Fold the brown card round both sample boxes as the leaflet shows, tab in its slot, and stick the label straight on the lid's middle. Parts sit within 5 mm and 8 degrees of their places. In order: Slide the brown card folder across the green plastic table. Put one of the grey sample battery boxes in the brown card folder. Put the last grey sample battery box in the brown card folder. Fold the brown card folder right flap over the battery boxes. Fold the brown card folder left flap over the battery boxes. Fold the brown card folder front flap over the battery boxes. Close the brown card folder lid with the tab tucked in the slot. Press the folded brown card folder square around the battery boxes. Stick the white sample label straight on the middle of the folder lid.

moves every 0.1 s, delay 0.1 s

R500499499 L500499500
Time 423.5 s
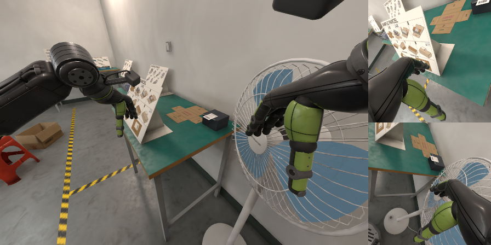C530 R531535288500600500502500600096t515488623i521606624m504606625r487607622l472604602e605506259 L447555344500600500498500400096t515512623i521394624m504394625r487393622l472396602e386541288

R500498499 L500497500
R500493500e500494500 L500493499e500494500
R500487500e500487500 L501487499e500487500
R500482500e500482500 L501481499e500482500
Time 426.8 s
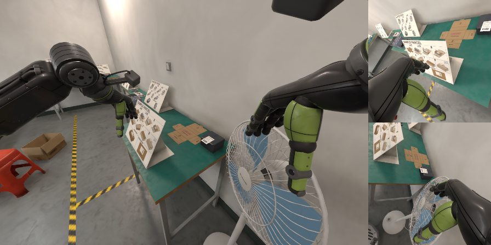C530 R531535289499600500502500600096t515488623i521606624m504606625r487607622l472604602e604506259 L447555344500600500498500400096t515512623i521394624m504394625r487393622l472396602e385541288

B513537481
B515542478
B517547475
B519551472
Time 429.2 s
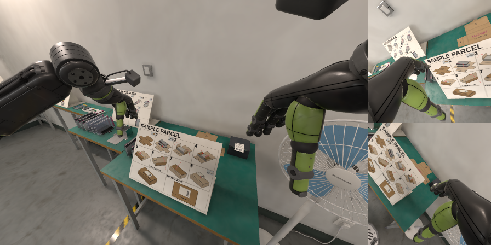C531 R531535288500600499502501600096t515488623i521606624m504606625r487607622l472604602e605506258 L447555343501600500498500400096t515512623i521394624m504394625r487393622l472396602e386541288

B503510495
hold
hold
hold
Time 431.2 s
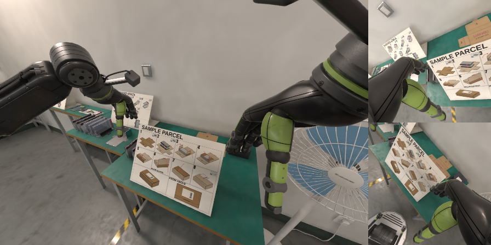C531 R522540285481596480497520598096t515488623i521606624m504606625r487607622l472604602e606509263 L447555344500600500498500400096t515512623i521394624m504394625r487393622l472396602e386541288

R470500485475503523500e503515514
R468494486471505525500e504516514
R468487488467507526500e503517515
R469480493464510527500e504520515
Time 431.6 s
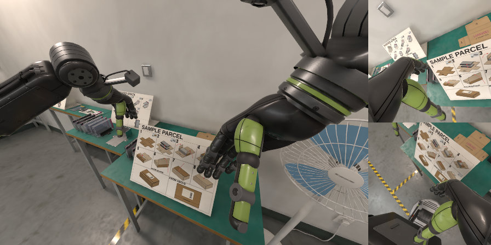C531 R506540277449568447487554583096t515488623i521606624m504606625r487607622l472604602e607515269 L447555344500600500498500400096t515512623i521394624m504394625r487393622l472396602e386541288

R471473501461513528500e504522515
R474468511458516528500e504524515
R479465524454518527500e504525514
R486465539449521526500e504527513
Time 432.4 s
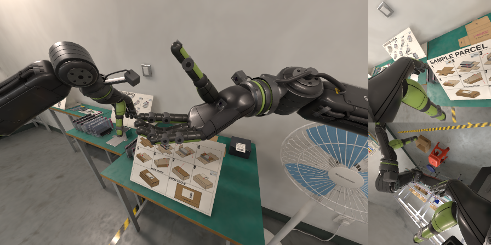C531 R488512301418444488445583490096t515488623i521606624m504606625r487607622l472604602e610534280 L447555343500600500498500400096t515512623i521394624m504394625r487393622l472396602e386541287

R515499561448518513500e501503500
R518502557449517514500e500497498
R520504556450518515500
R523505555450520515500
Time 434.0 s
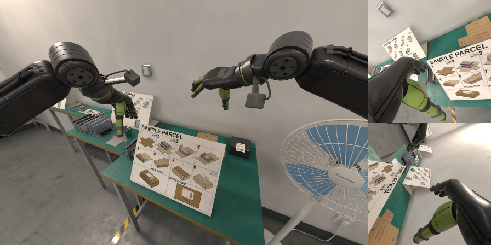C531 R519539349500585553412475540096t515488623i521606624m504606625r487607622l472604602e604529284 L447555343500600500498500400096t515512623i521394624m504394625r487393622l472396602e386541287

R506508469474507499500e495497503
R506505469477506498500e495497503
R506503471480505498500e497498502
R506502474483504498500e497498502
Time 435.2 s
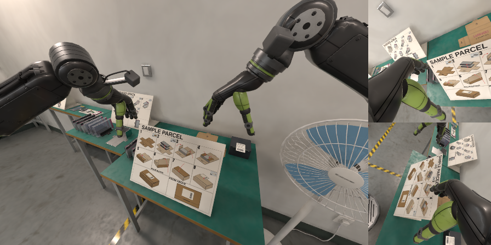C531 R526544320510599486421516559096t515488623i521606624m504606625r487607622l472604602e601527285 L447555343500600500498500400096t515512623i521394624m504394625r487393622l472396602e386541287

hold
hold
R501498498
R501498497
hold
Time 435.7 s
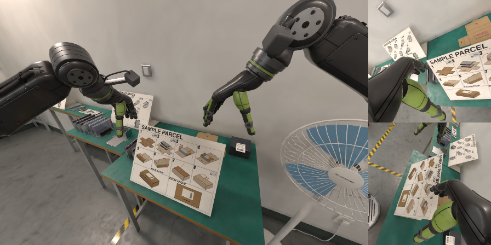C531 R526544320510598486421517559096t515488623i521606624m504606625r487607622l472604602e601527285 L447555343500600500498500400096t515512623i521394624m504394625r487393622l472396602e386541287

hold
hold
B502501499
B508505495
B516511490
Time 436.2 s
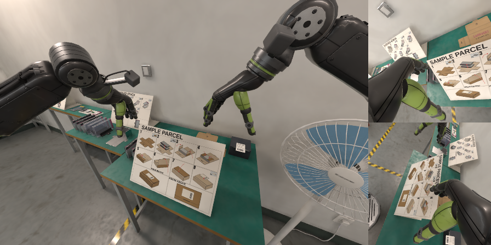C530 R526544320510599486421516559096t515488623i521606624m504606625r487607622l472604602e601527286 L447555344500600500498500400096t515512623i521394624m504394625r487393622l472396602e386541287

B525517484
B533522479
B541526475
B547529471
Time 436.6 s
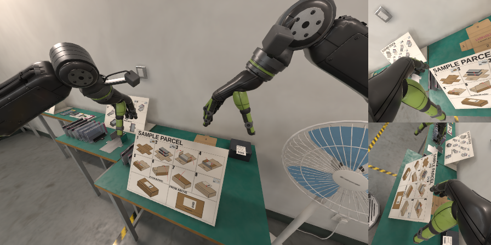C530 R525544320510599486421516559096t515488623i521606624m504606625r487607622l472604602e601527285 L447555344500600501499501400096t515512623i521394624m504394625r487393622l472396602e387541285

B551532468
B555535466
B556536465
B558536464
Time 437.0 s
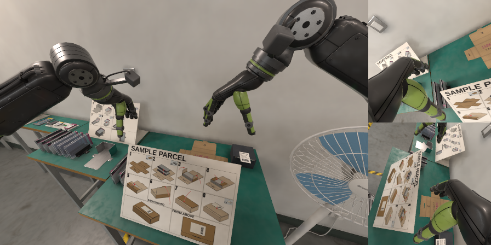C530 R526544320510598486421516559096t515488623i521606624m504606625r487607622l472604602e602527284 L447555344500600500498500400096t515512623i521394624m504394625r487393622l472396602e387541283

B558536464
B556535465
B552533467
B547530470
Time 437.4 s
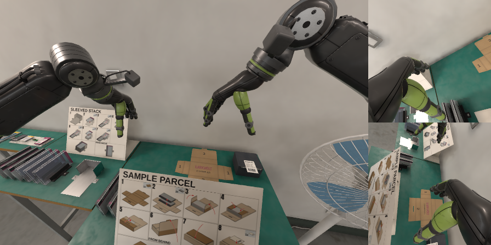C531 R526544320510598486421517559096t515488623i521606624m504606625r487607622l472604602e603527283 L447555343501600500498500400096t515512623i521394624m504394625r487393622l472396602e388541283

B541527474
B534522479
B527517483
B519512488
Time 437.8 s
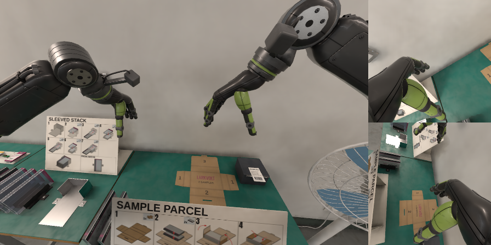C531 R526544319510598486421517559096t515488623i521606624m504606625r487607622l472604602e603527283 L447555343501600500498500400096t515512623i521394624m504394625r487393622l472396602e388541284

B510507494
hold
hold
hold
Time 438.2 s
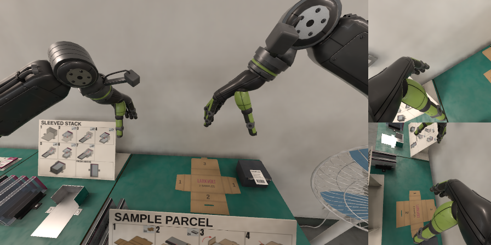C531 R526544319510598486421517559096t515488623i521606624m504606625r487607622l472604602e602527284 L447555343500600500498500400096t515512623i521394624m504394625r487393622l472396602e387541286

hold
hold
hold
hold
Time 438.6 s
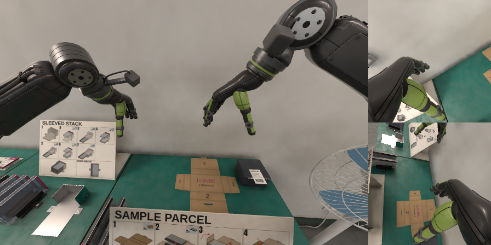C531 R526544320510598486421516559096t515488623i521606624m504606625r487607622l472604602e601527286 L447555344500600500499500400096t515512623i521394624m504394625r487393622l472396602e386541288

hold
hold
hold
Rm500499500
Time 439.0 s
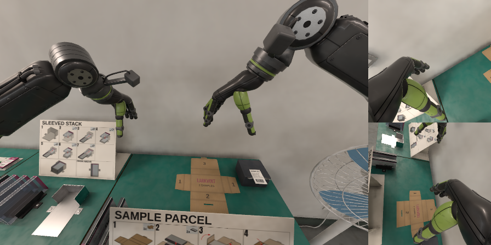C531 R526544320510598486421516559096t515488623i521606624m504606625r487607622l472604602e601527285 L447555343500600500498500400096t515512623i521394624m504394625r487393622l472396602e386541287

Ri498500500m500485500r500492501l500498501
Ri496500500m500453485r500462496l502480507
Ri495500500m501445465r502437471l505449498
Rm502459453r502447450l507438471
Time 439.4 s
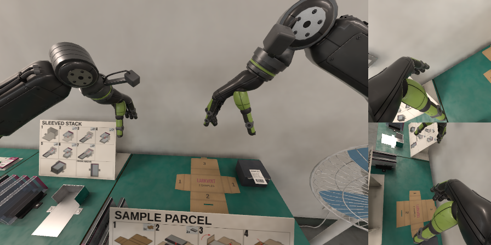C531 R526544320510598486421517559085t515488623i518605624m504572618r487580621l473591608e601527285 L447555343500600500498500400096t515512623i521394624m504394625r487393622l472396602e386541287

Ri498500500m502483465r502474452l505459452
Rm501495483r501496473l502486464
Rl500500483
hold
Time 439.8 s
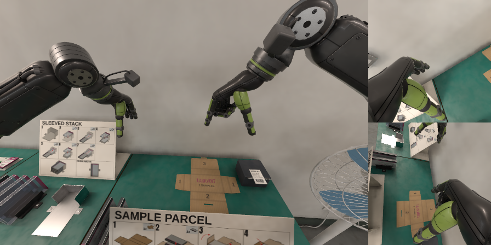C531 R526544320510598486421516559071t515488623i515605624m506544575r490540568l478538564e601527285 L447555343500600500498500400096t515512623i521394624m504394625r487393622l472396602e386541287

Rm500500499r500500499l500501497
Rr500500499l501500498 Li501500500r500508501l500501501
Rl501501499 Li502500500m501500500r500538496l502520507
Li502500500m502500500r502563471l505552498
Lr502553450l507562471
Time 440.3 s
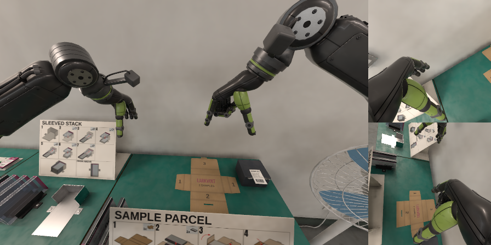C531 R526544320510598486421516559072t515488623i515606624m506544574r490540566l479539560e601527285 L447555343500600500498500400096t515512623i522395624m504394625r487407623l472401605e386541287

Lr502526452l505541452
Lr501504473l502514462
Ll500500483
Ll500499496
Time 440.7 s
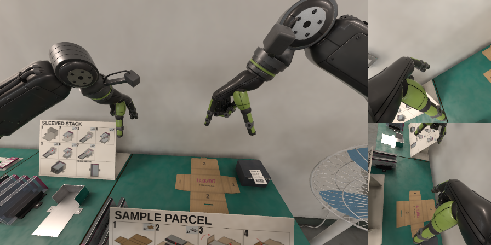C531 R526544320510598486421517559072t515488623i515606624m506544574r490540566l479539560e601527285 L447555343500600500498500400096t515512623i523394624m506394625r490460569l478462565e386541287

R501511502501498500500 L498505493500506500500t500489501i501515501m500512500r500500499l501499498
R502532509501495501500 L492517484499516499500t500488501
R503547514501494502500 L488525477498523498500t500486501i500513500m500512500
R503552515502493502500 L487527475498525498500t500488500i500511500m500512500l500500499
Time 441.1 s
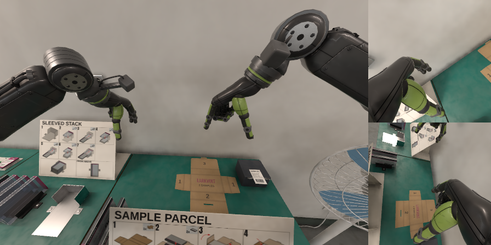C531 R526547321510599487420516557072t515488623i515606624m506544574r490540566l479539560e602531286 L446557342500600500492500400089t515506624i524404626m506400625r490460567l479461560e382544284

R503551514503493502500e512529499 L487527474499526498500t500487500i500512500m500512500
R504551514503493503500e510527498 L488527474499526498500t500488500i500512500m500512500
R505551514502493503500e508528499 L488527474498525498500t500489500i500505500m500512500
R505552515502493502500e506529500 L488527475498525498500t500496500i500505500m500505500
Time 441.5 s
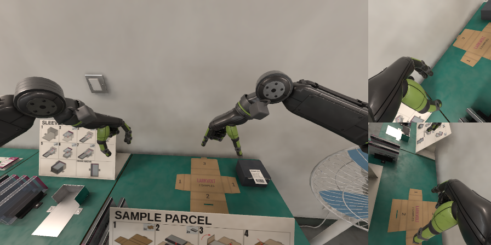C531 R527573329508599491413511548072t515488623i515606624m506544574r490540566l479539560e607544286 L440571330502600497452499413054t515488624i524421625m506417625r490460566l479461560e372554270

R504552515503493502500e504527500 L488527476498526498500t500498500m500505500
R504552515503493502500 L488527475498526499500t500497500
R504551515502493502500 L487527475498526499500t500491499i499504499m500505499r500500499l500500499
R504551515502493502500 L488527475498526498500t500497500i500501500m500501500l501500500
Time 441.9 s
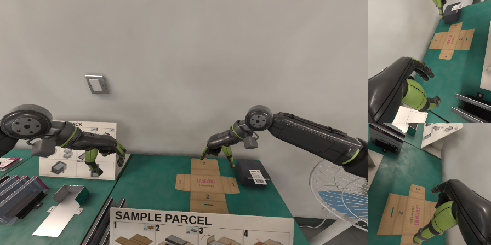C531 R528593334506600494408508539072t515488623i515606624m506544574r490540566l479539560e609556287 L436582321503600494426498433043t515483625i524425625m506424625r490460566l479461560e366558257

R504551514503493502500 L488527475498525498500
R504551515503493502500e495525502 L489527476499525499500i500498500l500500501
R504550514502493502500e493523503 L489526477499523499500i500499500
R504548512502494502500e492523503 L490526478499522499500t500501500
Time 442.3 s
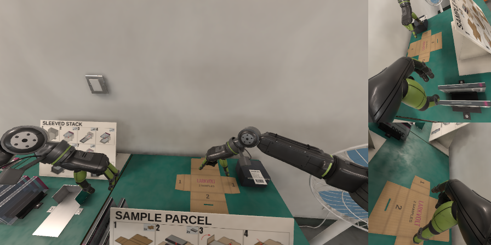C531 R530618342503600497404503528072t515488623i515606624m506544574r490540566l479539560e607568288 L430595309501600490405498470038t515479624i524427625m506426625r490460566l479461559e364559249

R503544509502495502500 L492525481499519499500
R502538507502497501500 L493525484499516499500r500500501
R502532505501498500500 L494524488499512499500
R501525502501499500500 L497523492499508500500
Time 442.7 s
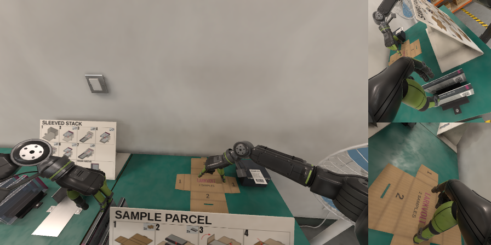C531 R531638346500600499402500521072t515488623i515606624m506544574r490540566l479539560e603577289 L426606301500599489400500498039t515480624i524426625m506426625r490460566l478461560e364560246

R501516500 L499517495
R501506499
L501500499500500500500
hold
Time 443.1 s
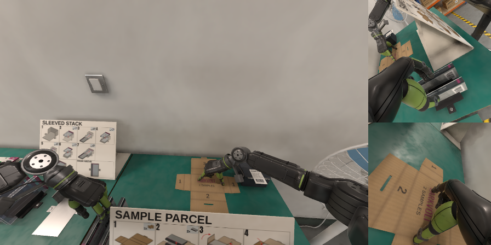C530 R531644347500600500402500520073t515487623i515606624m506544574r490540566l479539560e602581289 L425613299500599488400500505039t515480624i524426625m506426625r490460566l478461560e364561246

hold
Rt500502501
hold
L502498499
hold
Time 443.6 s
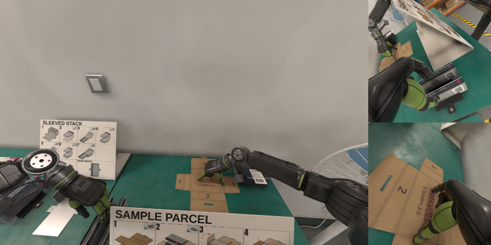C530 R531644348500600500402500520072t515487623i515606624m506544574r490540566l479539560e602581290 L425613299500599487400500505039t515480624i524426625m506426625r490460566l478461560e364561246

Rt499503501
Ri499500500
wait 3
R501504498500501500500
R498504493500505500500
R494504486499509500500
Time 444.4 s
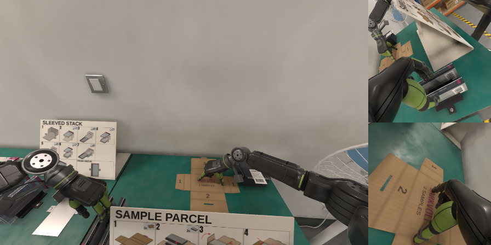C530 R531644347501600500402501520072t515487623i515606624m506544574r490540566l479539560e602581290 L425613299500599488400500505039t515480624i524426625m506426625r490460566l478461560e364561247

R491504482499511501500t503504501
R491503481499512501500i502500500e508495494
R491503480499512500500t507504502
R491503480499512500500
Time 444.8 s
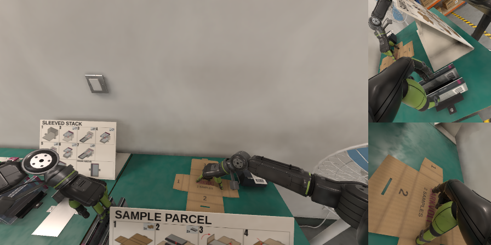C530 R527645342501600500406501534073t510487622i514606623m506544574r490540566l479539560e605579287 L425613299500599487400500505039t515480624i524426625m506426625r490460566l478461560e364561246

R491504480499512501500t507504502 L501499499
R492502481499511501500t507505502
R494494486
R498484492t507505502
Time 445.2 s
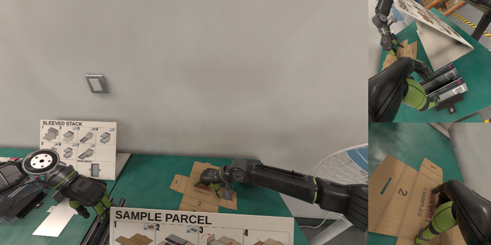C530 R524645336501600500412500548072t512487622i515604624m506544574r490540566l479539560e607579285 L425614299500599487400500505039t515480624i524426625m506426625r490460566l478461560e364561246

R507475494500501501500
R517472491t498498499
R528471487t496496499
R534470485t496496499
